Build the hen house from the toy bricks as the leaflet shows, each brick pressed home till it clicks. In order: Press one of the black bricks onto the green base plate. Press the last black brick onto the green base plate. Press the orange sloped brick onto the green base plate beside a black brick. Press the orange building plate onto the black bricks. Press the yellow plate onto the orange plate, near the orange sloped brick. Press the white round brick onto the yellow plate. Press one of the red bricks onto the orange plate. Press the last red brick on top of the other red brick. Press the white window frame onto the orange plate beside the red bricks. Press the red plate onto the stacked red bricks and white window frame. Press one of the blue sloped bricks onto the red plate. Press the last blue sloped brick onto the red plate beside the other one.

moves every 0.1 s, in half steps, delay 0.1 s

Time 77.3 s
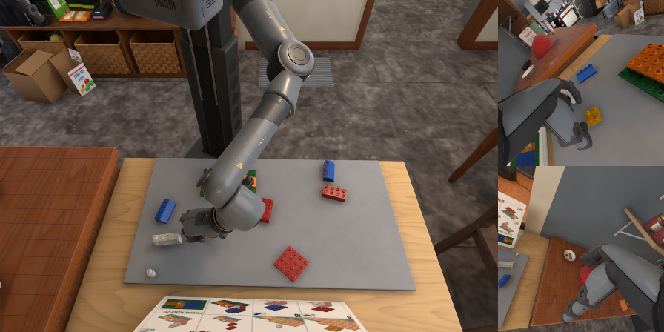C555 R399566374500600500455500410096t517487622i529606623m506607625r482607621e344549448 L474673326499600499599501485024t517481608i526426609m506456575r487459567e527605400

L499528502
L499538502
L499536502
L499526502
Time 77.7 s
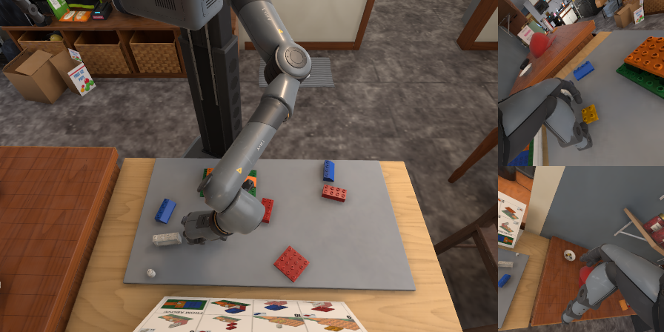C555 R399566374500600500455500410096t517487622i529606623m506607625r482607621e344549448 L474678326499600499599501485024t517481608i526426609m506456575r487459567e525607400

L500512500
L500504500
hold
hold
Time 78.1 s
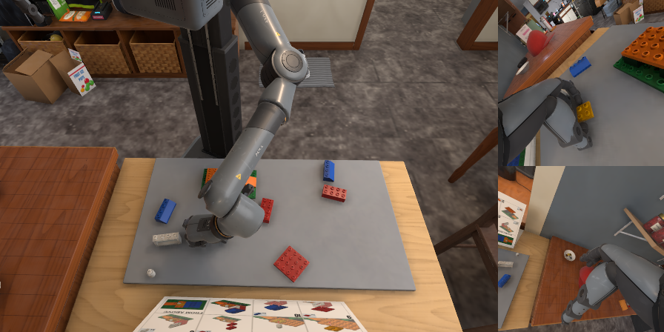C555 R399566374500600500455500410096t517487622i529606623m506607625r482607621e344549448 L474682326499600499599501485024t517481608i526426609m506456575r487459567e523609400

hold
Lt500495500i499505500
hold
hold
Li499505500
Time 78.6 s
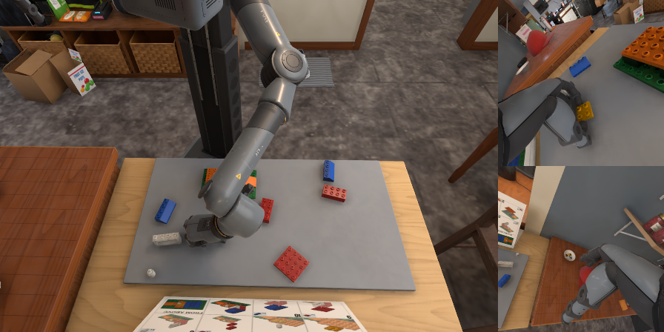C555 R399566374500600500455500410096t517487622i529606623m506607625r482607621e344549448 L474682326499600499599501485018t517478608i526430609m506456575r487459567e523609400

hold
Lt500498500i500502500
Lt500500499m500500499
Lt501498499i500503499m500500497r500500497
L500496500
L500488500t501496499i500505498m500500497r500500497
